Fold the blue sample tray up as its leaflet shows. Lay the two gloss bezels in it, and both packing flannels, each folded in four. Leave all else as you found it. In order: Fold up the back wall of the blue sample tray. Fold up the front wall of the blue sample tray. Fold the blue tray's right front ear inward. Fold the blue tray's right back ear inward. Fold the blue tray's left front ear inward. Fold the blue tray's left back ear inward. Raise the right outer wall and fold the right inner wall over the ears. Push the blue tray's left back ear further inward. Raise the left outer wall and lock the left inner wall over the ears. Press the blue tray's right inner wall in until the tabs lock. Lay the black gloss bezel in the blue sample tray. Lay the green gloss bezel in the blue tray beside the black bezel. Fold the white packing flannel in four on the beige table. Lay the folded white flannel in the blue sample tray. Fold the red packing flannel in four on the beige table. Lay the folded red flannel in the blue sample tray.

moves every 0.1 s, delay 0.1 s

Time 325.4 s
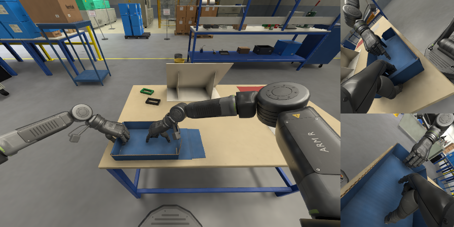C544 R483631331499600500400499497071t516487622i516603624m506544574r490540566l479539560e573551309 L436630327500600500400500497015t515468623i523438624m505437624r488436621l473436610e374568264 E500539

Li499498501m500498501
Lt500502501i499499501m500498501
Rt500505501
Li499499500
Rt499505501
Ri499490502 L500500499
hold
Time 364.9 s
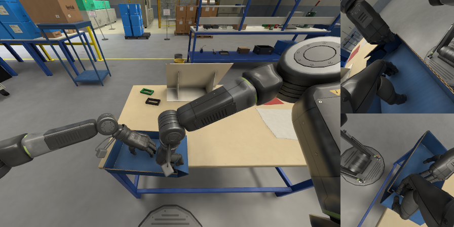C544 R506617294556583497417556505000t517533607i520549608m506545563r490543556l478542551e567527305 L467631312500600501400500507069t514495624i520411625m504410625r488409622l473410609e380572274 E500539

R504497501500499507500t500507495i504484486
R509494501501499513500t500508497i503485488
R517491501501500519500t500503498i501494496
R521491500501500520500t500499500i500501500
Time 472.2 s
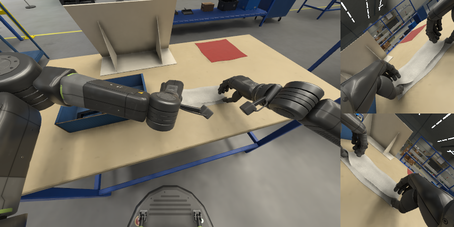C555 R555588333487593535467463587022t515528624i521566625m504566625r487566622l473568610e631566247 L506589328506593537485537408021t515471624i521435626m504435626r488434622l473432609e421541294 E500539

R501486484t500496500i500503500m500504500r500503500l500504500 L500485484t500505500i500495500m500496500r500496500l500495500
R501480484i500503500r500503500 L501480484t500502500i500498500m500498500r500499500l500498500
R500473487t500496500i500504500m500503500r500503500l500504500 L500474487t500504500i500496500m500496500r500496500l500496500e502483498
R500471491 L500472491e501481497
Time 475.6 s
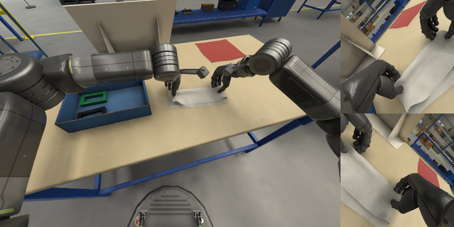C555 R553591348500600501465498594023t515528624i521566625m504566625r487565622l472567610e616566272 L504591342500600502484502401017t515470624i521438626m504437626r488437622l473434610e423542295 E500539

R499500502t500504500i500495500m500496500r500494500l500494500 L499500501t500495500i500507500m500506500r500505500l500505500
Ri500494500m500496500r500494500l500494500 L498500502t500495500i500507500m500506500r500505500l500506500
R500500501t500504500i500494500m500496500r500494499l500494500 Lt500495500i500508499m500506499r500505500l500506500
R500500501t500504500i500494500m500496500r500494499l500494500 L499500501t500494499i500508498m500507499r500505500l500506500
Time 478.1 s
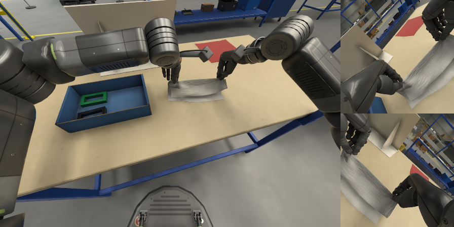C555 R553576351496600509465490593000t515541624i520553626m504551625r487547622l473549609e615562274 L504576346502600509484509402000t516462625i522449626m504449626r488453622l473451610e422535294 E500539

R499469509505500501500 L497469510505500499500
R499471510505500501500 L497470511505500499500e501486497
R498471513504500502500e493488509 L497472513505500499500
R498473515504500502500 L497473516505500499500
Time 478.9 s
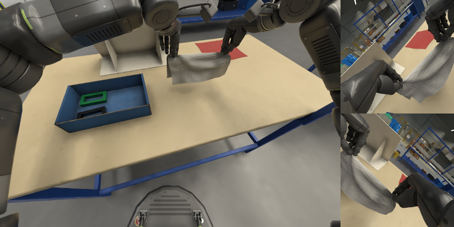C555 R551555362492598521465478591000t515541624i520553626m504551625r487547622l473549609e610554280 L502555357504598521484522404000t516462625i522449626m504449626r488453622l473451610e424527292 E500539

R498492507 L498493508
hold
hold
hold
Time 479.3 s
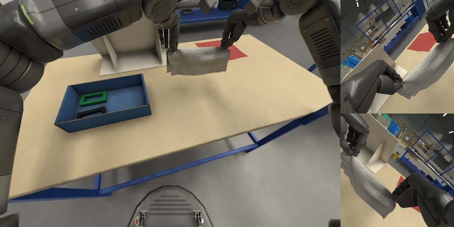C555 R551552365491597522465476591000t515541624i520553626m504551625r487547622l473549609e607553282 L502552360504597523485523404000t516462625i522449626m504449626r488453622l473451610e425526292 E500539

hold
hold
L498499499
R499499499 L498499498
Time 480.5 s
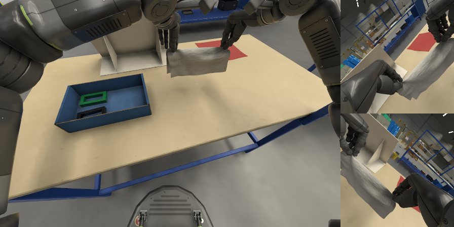C555 R551553365491597522466476591000t515541624i520553626m504551625r487547622l473549609e607553282 L502552360504597523485524404000t516462625i522449626m504449626r488453622l473451610e425526292 E500539

hold
hold
hold
hold
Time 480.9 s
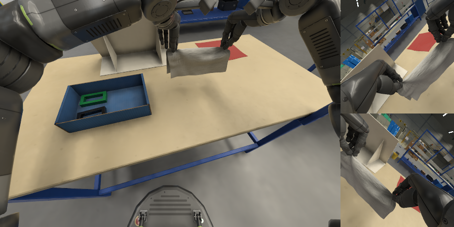C555 R551553365491597522466476591000t515541624i520553626m504551625r487547622l473549609e607553282 L502552360504597523485524404000t516462625i522449626m504449626r488453622l473451610e425526292 E500539

hold
hold
hold
R499505495501500500500 L499505496501500500500
R500511492502500500500 L499512492502500500500
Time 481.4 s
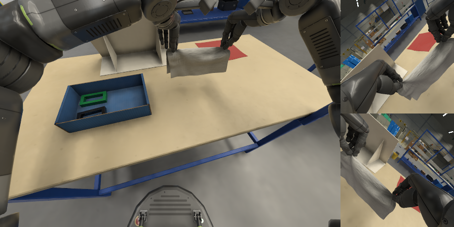C555 R551553365491597522466476591000t515541624i520553626m504551625r487547622l473549609e607553282 L502552360504597523485524404000t516462625i522449626m504449626r488453622l473451610e425526292 E500539

R501518488503500501500 L499519488503500500500
R501519486503500501500 L500519486504500499500
R501521483504500501500 L500521484504500499500
R501520483504500501500 L500521483504500499500e493508500
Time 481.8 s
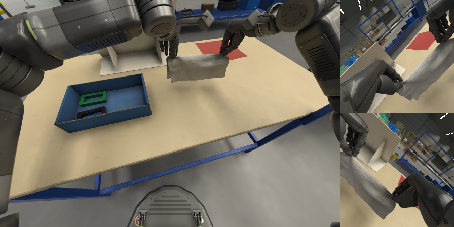C555 R551559362490596525466473590000t515541624i520553626m504551625r487547622l473549609e612557278 L502559357505596527485527405000t516462625i522449626m504449626r488453622l473451610e422529292 E500539

R501520482504500501500 L500520482504500500500
R501519482503500501500 L500519481504500500500
R501519481503500501500 L500519481503500500500
R501519481503500501500 L500520481503500499500
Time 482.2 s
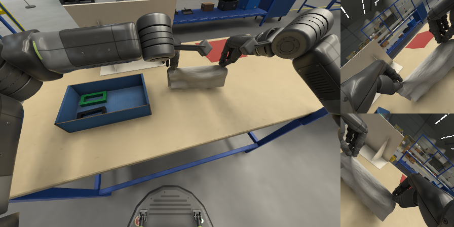C555 R552567356489595530466468588000t515541624i520553626m504551625r487547622l473549609e618563271 L503567351505595532485532407000t516462625i522449626m504449626r488453622l473451610e419532292 E500539

R501518481503500501500e515506478 L500519481504500499500
R501518481504500501500 L500519480504500499500
R501517480504500501500 L501517480504500500500
R502518479503500502500 L501518480503500500500
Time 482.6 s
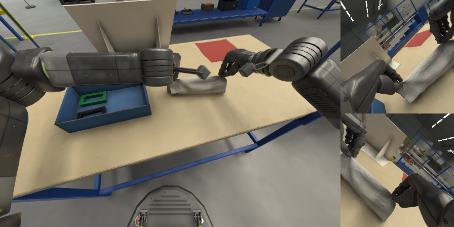C555 R553574349488593535467463587000t515541624i520553626m504551625r487547622l473549609e623566263 L503574344506593537485537408000t516462625i522449626m504449626r488453622l473451610e417537292 E500539

R502516479503500502500 L501516479504500499500e502509502
R502516479503500501500 L500516479504500499500e502506501
R501516478504500501500 L500516478504500499500e503508502
R501514478504500501500 L501514477503500500500
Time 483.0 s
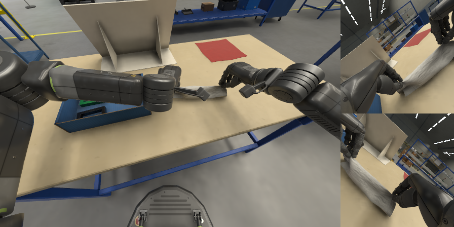C555 R554581341485591539468458585000t515541624i520553626m504551625r487547622l473549609e628567254 L504581336507591541486542410000t516462625i522449626m504449626r488453622l473451610e417540293 E500539

R502515477503500501500 L501514476503500500500
R502511477503500501500 L501512476504500500500
R502510475503500501500 L501511475504500499500
R501508474504500501500 L501508475504500499500e510507503
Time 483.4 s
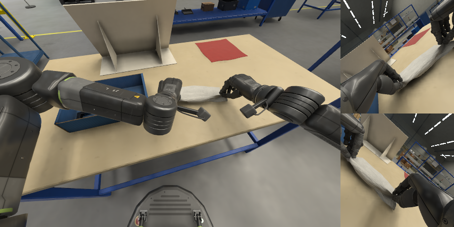C555 R555587333484589543469454583000t515541624i520553626m504551625r487547622l473549609e632567244 L505587328507589545486546412000t516462625i522449626m504449626r488453622l473451610e419544294 E500539

R501506478 L500506478
R501503483502499501500 L500503484502500500500
R500501491 L499501491
R500500496 L499500496
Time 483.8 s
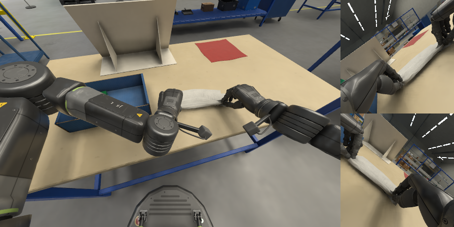C555 R555589325483587547469450581000t515541624i520553626m504551625r487547622l473549609e635564237 L506589320508587549486550414000t516462625i522449626m504449626r488453622l473451610e422547296 E500539

hold
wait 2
Rt503525488i499484493m501494497r500502500l499502501 L499498499t502473488i497515493m501506496r500499500l499498500
R500498499t501510495i500496497m500503499r500508500l497509501 Lt501488495i498503498m500497499r499492500l498491501
R499497499t500492499i501511500m500513500r499518500l499517501 L499497499t500506499i499487501m500487500r500484500l498484501
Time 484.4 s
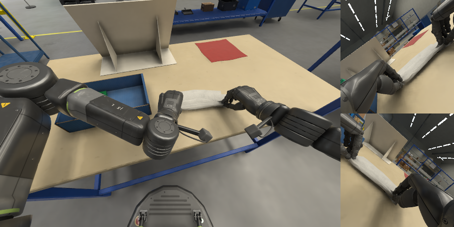C555 R555589324482587547469450581000t515541624i520553626m504551625r487547622l473549609e635563235 L506589319508587549486550414000t516461625i522449626m504449626r488452622l473451610e423547296 E500539

R499496499t500484500i502515500m500516500r500515500l500518500 L499497499t500513500i500484500m500487500r500482500l500486500
R499496499t500482501i501514499m500514501l501511499 L499496499t500517501i500484499m500487500l501491499
R499496499t500490501i500507499m500506500r501507500l501506499 Lt499510501i500493499m500493500r500494500l501494499
R499496500t500497501i500501500 L500497499t500504500i500499499m500497500l501495499
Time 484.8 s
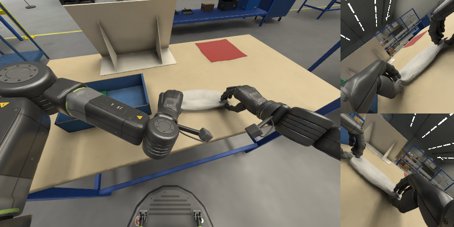C555 R555589324482587547469450581023t515528624i521567626m504566625r487564622l472568610e635563235 L506589319508587549486550414022t515471624i521433626m504435625r487434622l472434610e423547295 E500539

R499496500t500498501i500501500m500502500r500505500l500503500 L500496499t500502500i500501500m500499500r500498500l500496500
R499490499499500499500l500502500 L500490499499500500500t500503500i500499500m500498500r500498500l500497500
R499484499497500498500t500498500i500502500r500502500l500502500 L500483499497500501500i500498500r500497500l500497500
R499477500495501498500t500497499i500503500m500503500r500503500l500503500 L500477501495500501500t500503500i500497500m500497500r500496500l500496500e497483498
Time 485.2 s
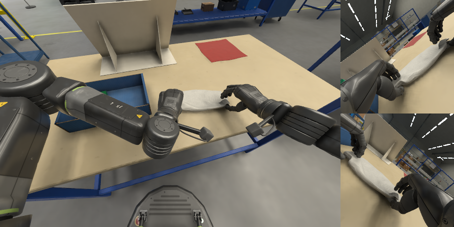C555 R555587324482587546469450581030t515524625i521569625m504569625r487570622l472572609e635562236 L506587319508587549486549414029t515475624i521431625m504431625r487431622l473429609e423546295 E500539

R499474502494501498500t500498500i500502500m500502500r500502500l500502500 L500474503494500501500e497481497
R498472504494500498500t500497500i500503500m500504500r500503500l500503500 L499472505494499501500t500504500i500496500m500496500r500497500l500497500e496482497
R498472506494500497500 L499473505494499501500t500503500i500497500l500498500e495484497
R498477506495500498500t500498500i500502500r500502500l500502500 L499477505495500501500
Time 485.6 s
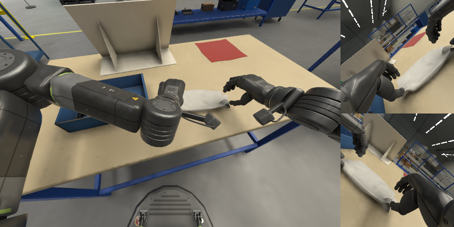C555 R555578325485590540468457585036t515521624i521572625m504572625r487573622l472575609e634562241 L506578320506590542486543411036t515479624i521428625m504428625r487427622l473425609e422539295 E500539

R498483504496500498500 L499483504496500500500
R498490501 L498490502
R499495500
hold
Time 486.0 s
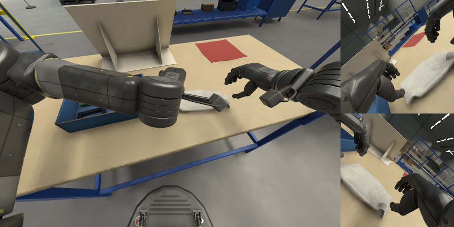C555 R555572327488593535467463587040t515520624i521574625m504574625r487575622l473576609e632562248 L506572322506593537486537408040t515480624i521426625m504426625r487426622l473424609e421536294 E500539

hold
R505498507501501500500t500501500r500499500l500499500 L503499501499504501500
R511497517501502500500t500502500i500498500m500498500r500498500l500498500 L507499503498509502500r500499500
R516497527502504501500t501506499m500499500 L511498505498513503500
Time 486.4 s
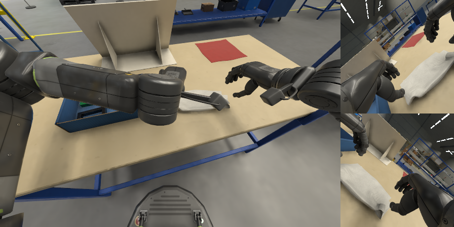C555 R556572329488593536468462587039t515520624i521574625m504574625r487574622l473576609e632562248 L507572322506593536483537409040t515480624i521426625m504426625r487426622l473424609e421536294 E500539

R516497531502505501500t500502500m500498500r500498500l500498500 L513498506497515503500
R515498534502505500500t500504500i500498500m500499500r500498500 L513498506497516503500
R513498535502505500500t501510498i500495499m500497499r500497500l500497500 L513499506497516503500l500499500e497500499
R511499536502505500500t500499500i500499500m500499500r500498500l500498500e490505519 L513500506497516503500e499499499
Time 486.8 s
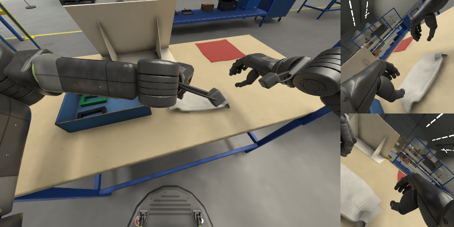C555 R562571341489592538473461588032t515525624i521571625m504572625r487571622l473574609e630564251 L512572325508595531463532413040t515481624i521426625m504426625r487425622l473424609e419536293 E500539

R509499537502505500500t500505499i500497500m500498500r500498500l500497500e489504520 L514501506497516503500
R508499538502505500500t499497501i500500501m500499501 L514501506497516503500
R505500538502505500500t500500501i500499500m500500501r500498500l500498500 L513502505497516503500t500501500i500499500m500499500
R504501538503505500500t501509498i500495499m500497499r500498500 L513503505497516503500
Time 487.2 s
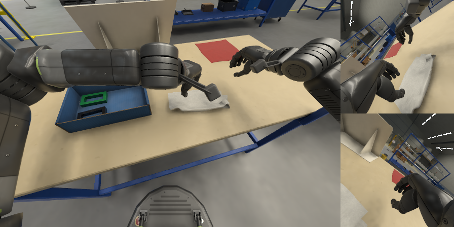C555 R566572356491591540479459589027t515528624i521569625m504570625r487569622l473571609e626566259 L517573327510596525444526421040t515481624i521426625m504426625r487425622l473423609e419536293 E500539

R503501537503505500500t500501500i500497500m500495500r500497500l500498500 L513504505497515503500
R502502537502505500500t500503499i500497499m500498499r500498500 L513505505497516503500
R501502538502505500500t499497501i500500501m500499500r500498500l500498500 L512505505497516503500r500499500l500499500
R500502538503505500500t500499500i500499500l500498500 L511507505497516504500
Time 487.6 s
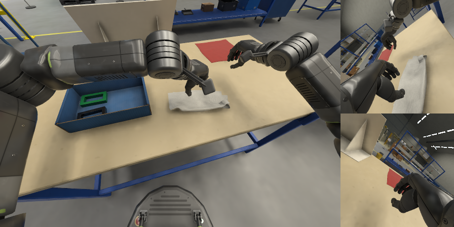C555 R567573371494590543485457589020t516531623i521565625m504567625r488566622l473569609e619568268 L523575329510598518428520434041t515481624i521425625m504425625r487425622l473423609e421538294 E500539

R499503538503505500500t500507498i500496499m500497499r500498500l500497500 L511508505497516504500
R498504537502505500500t500500501i500498500m500496501r500498500 L511510504497516503500
R497505538502505500500t500501500i500499500m500500501r500498500l500498500 L509510503497516503500
R497506537503505500500t501509498i500494499m500498500e474498523 L507511503497516503500
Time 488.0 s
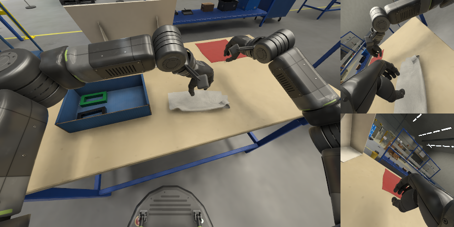C555 R567575386496589545491455589016t515533623i521563625m504564625r488564622l473566609e610569277 L527579331509599512415513450041t515481624i521425625m504425625r487424622l473422609e425540295 E500539

R496507537503505501500t500499500i500501500m500499500 L507512502497516503500
R496507536503505501500t500506498i500497499m500496499 L506513502497516503500
R494509536502505500500t499494502i500502501m500499500 L505514501497516504500e515511503
R493511535502505500500t500501500i500499500 L502514501497516504500
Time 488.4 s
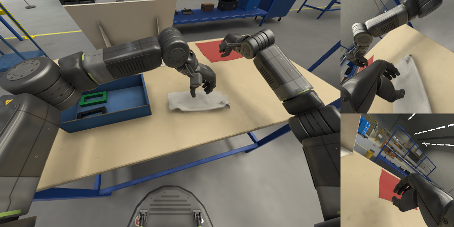C555 R566578401498588548497452588009t516537622i521560624m504562625r488563622l473565609e599569285 L530584332506600506405508469041t515481624i521425625m504425625r487424622l473422609e430545297 E500539

R492513533502505500500t501508498i500496499m500498499 L502514500497515503500
R494513526503505500500t500497501i500501500m500500501 L500512500497513503500
R495511518i500503501m500500501 L500508500498510502500
R497506509501502500500t499492502 L499504499
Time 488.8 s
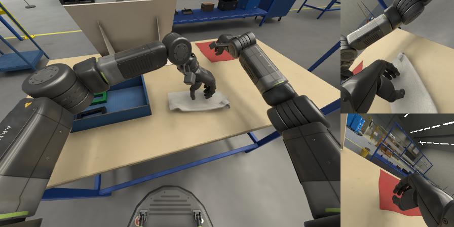C555 R564583412501587550502450587009t516537623i521560624m504562625r488563622l473565609e586567292 L531589332502600501401502487041t515481624i521425625m504425625r487424622l473422609e435549297 E500539

hold
hold
hold
hold
L499500499
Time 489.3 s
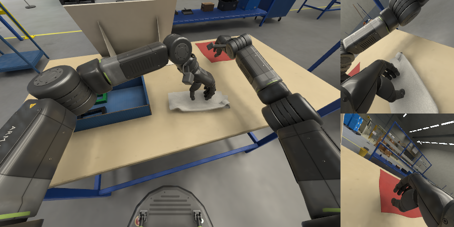C555 R563585414501587550503450587015t515532624i521562625m504562626r488563622l473565609e582567294 L531590332502600500401502490041t515481624i521425625m504425625r487424622l473422609e437550298 E500539

L499501499
L500502499
L500503499
L499503499
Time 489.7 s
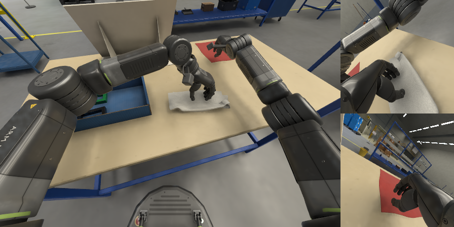C555 R563585414501587550503450587015t515532624i521562625m504562626r488563622l473565609e582567294 L531591332502600500401502490041t515481624i521425625m504425625r487424622l473422609e437551298 E500539

L499503499
L499504499
hold
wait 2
L499503499t500495500i500505500m500505500r500506500l500504500
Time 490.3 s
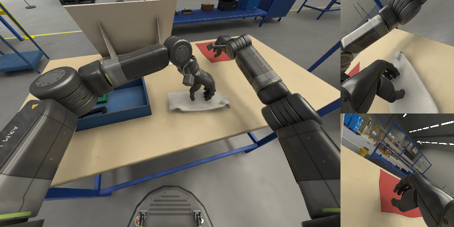C555 R563585415501587550503450587015t515532624i521562625m504562626r488563622l473565609e582567294 L531591333501600501401502490042t515482624i521425625m504425625r487424622l473422609e437551298 E500539

hold
Li500505500m500505500r500506500l500504500
L499502499t501496500i500505500m500505500r500506500l500504500
Lt501496500i500505500m500505500r500506500l500504500
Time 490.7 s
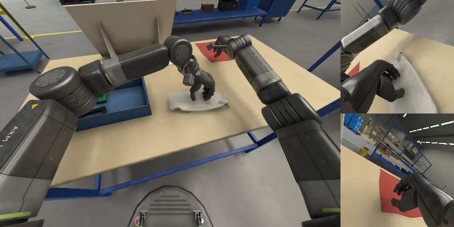C555 R563585415501587550503450587015t515532624i521562625m504562626r488563622l473565609e582567294 L531591333501600501401501490034t514479624i521430625m504430625r487431622l473426609e437551298 E500539

Lt501496500i500505500m500505500r500506500l500504500
Lt500495500i500505500m500505500r500506500l500505500
Li500505500m500505500r500506500l500505500
Lt500495500i500506500m500505500r500506500l500505500
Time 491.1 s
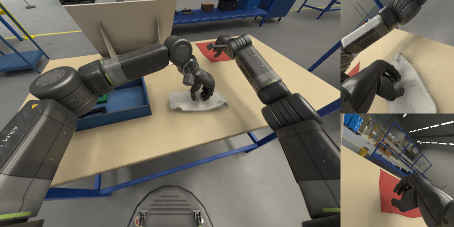C555 R563585415501587550503450587015t515532624i521562625m504562626r488563622l473565609e582567294 L531591333502600501401502490025t515476624i521436626m504437625r487439622l473432609e437551298 E500539

L498503499t501494500i500506500m500505500r500506500l500505500
Lt501494500i500507500m500505500r500506500l500505500
Lt501494500i500507499m500505500r500506499l500505500
Lt500494500i500508499m500505500r500506499l500506500
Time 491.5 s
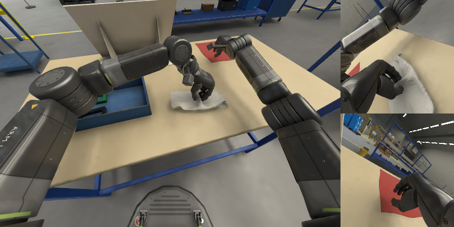C555 R563585415501587550503450587015t515532624i521562625m504562626r488563622l473565609e582567294 L531591333502600501401502490014t515471625i521442626m504443625r487446622l473439609e437551298 E500539

Lt500494500i500507499m500505500r500506500l500506500
Lt500494500i500506500m500505500l500506500
L499503499t500498500i500506499m500506500l500506500
L499503499t500498499i500506498m500506499l500506500
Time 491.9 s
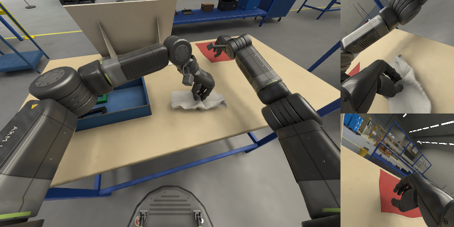C555 R563585415501587550503450587015t515532624i521562625m504562626r488563622l473565609e582567294 L531591333502600501401502490005t515468625i521448626m504448626r487453622l473446610e437551298 E500539

Lt501484496i499508498m500504498
L498503499t503473491i498511495m501506496
Lt504465486i498515493m501508495
hold
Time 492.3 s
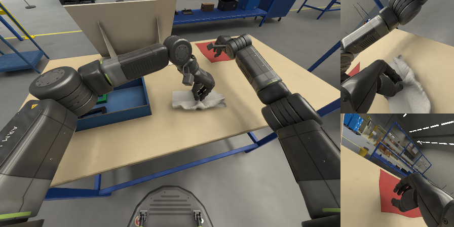C555 R563585415501587550503450587015t515532624i521562625m504562626r488563622l473565609e582567294 L531591333502600501401502490001t515466625i520451625m504449626r487453622l473451610e437551298 E500539

hold
Li500516493
Lm501510495
hold
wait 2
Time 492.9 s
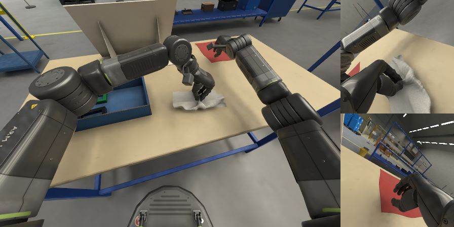C555 R563585414501587550503450587015t515532624i521562625m504562626r488563622l473565609e582567294 L531591333502600501401502490000t516464625i522450626m505449626r487453622l473451610e437551298 E500539

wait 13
L499494499
L500487498
L500478498500500499500
L499473498500500498500i497517492
L498470499500500497500
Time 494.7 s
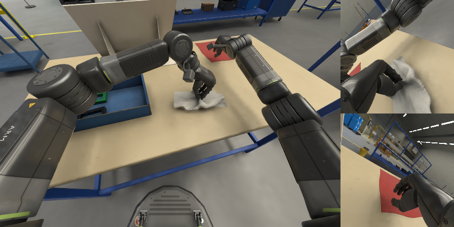C555 R563585414501587550503450587015t515532624i521562625m504562626r488563622l473565609e582567293 L531587332502600500401502490000t516464625i522450626m505450625r487453622l473451610e437549297 E500539

L498471499
L499480499
Li496516493
hold
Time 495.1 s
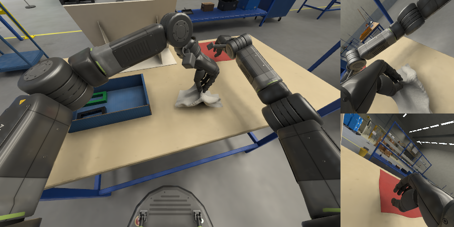C555 R563584414501587550503450587015t515532624i521562625m504562626r488563622l473565609e583567294 L531577332504600500401504490000t516464625i523450626m505450626r487453622l473451610e437545297 E500539

Lt503469486i496517492m500509495
Lm500509496
hold
Li496517492
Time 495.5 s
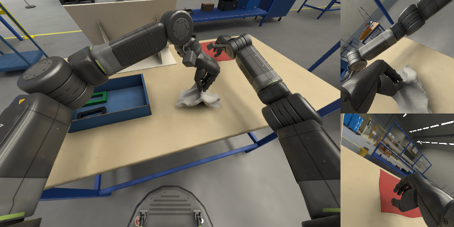C555 R563585414501587550503450587015t515532624i521562625m504562626r488563622l473565609e582567294 L531577332504600500401504490000t516464625i523450626m504451625r487453622l473451610e437545297 E500539

Lt502468486
Li496518492
hold
hold
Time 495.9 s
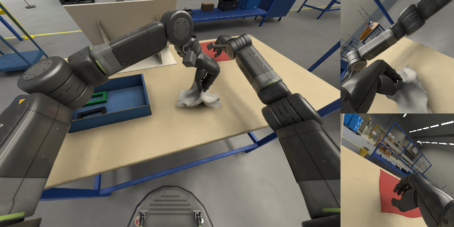C555 R563585414501587550503450587015t515532624i521562625m504562626r488563622l473565609e582567294 L531577332504600500401504490000t517462625i522449626m504453625r487453622l473451610e437545297 E500539

L499499499501500499500
L499494499
L498487499500499498500e500493500
L498477500500498498500
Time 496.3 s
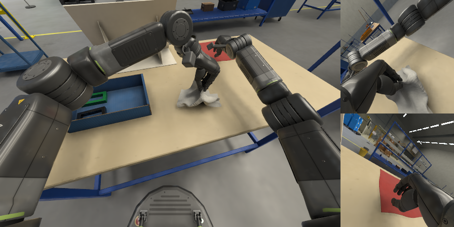C555 R563585414501587550503450587015t515532624i521562625m504562626r488563622l473565609e582567293 L531576332505600501401505490000t516463625i521449626m504453625r487453622l473451610e437545297 E500539

L496472500501497498500
L495469501501497497500
L492468502500497497500
L489469504500497497500
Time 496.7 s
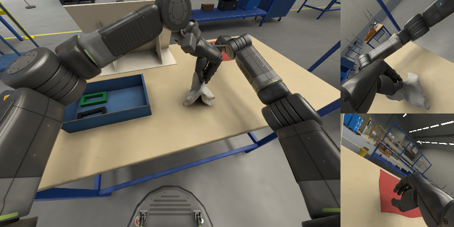C555 R563585414501587550503450587015t515532624i521562625m504562626r488563622l473565609e582567294 L530566333508600502401509486000t516463625i521449626m504453625r487453622l473451610e435540297 E500539

L486471505501497498500
L482475507501497497500
L477480509500497497500e486493497
L475487509500498497500
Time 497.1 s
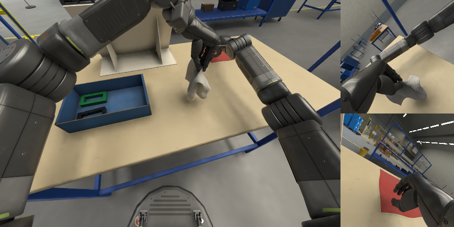C555 R563585414501587550503450587015t515532624i521562625m504562626r488563622l473565609e582567294 L525556336512599503402512482000t516463625i521449626m504453625r487453622l473451610e432537296 E500539

L478493508501498498500
L486497504
hold
L498499499
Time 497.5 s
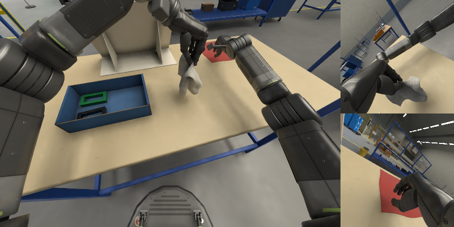C555 R563585414501587550503450587015t515532624i521562625m504562626r488563622l473565609e583567294 L518553338514599504403515480000t516463625i521449626m504453625r487453622l473451610e427536295 E500539

hold
hold
hold
hold
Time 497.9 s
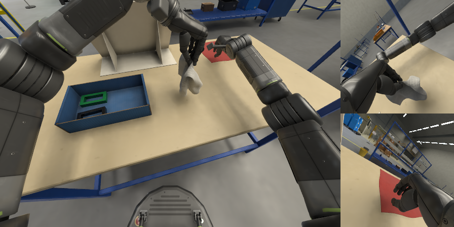C555 R563585414501587550503450587015t515532624i521562625m504562626r488563622l473565609e582567294 L518553338514599504403514480000t516463625i521449626m504453625r487453622l473451610e426536295 E500539

hold
hold
hold
hold
